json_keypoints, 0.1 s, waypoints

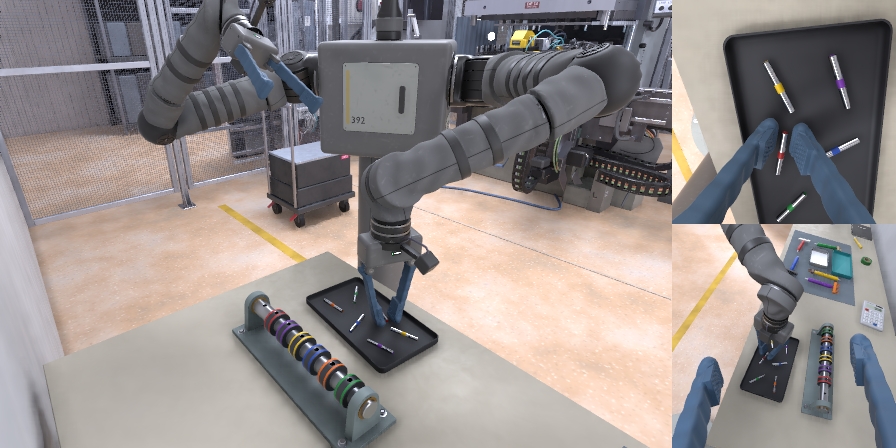R 417 -82 374, 39 74 -55, 92 -25 31, 124. L 506 121 17, 0 0 -100, 62 -79 0, 13. Camera 1095 233 480, -85 -30 -43, -32 95 -1
{"right": {"points": [369.7, -171.3, 439.8, 350.6, -64.2, 351.7, 482.5, -100.6, 396.5]}, "left": {"points": [506.5, 120.5, 137.4, 516.2, 107.5, 17.3, 495.7, 133.5, 17.4]}}

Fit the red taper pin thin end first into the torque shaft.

{"right": {"points": [369.8, -171.4, 439.8, 350.7, -64.3, 351.7, 482.6, -100.7, 396.5]}, "left": {"points": [506.1, 120.4, 131.8, 516.2, 107.3, 11.7, 495.6, 133.4, 11.8]}}
